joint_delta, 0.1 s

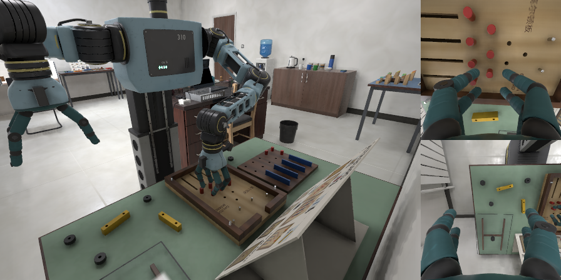R joints 83 111 -77 134 96 -92 -67, 289 -411 1079, 0 0 -100, 0 100 0, 112, tips 19 -66 131, 19 66 131, -19 66 131, -19 -66 131. L joints 59 4 -93 81 61 -82 -98, 375 -62 844, -3 1 -100, 100 3 -3, 37, tips 18 26 131, 19 -26 131, -19 -25 131, -19 25 131. Torso joints 781. Base. Camera 786 -434 1256, -68 61 -41, 67 74 -2

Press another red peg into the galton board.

R501499502501501498502500i500500500r500500500 L518640502639512495521499t500500500i500501500m500499500r500501500 B500500500
